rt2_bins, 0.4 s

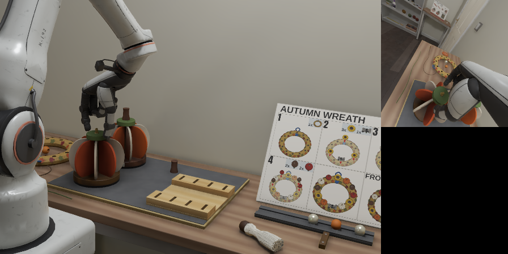R 579 202 971, -6 2 -100, 27 96 0, 46, tips 22 19 176, 21 113 178, 9 61 105, -14 57 94, -30 56 85. Base. Camera -471 -625 1365, 86 43 -27, 46 -89 5

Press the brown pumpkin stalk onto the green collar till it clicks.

0 152 113 137 143 143 96 193 128 137 128 128 120 128 128 128 128 128 128 128 128 128 128 128 128 128
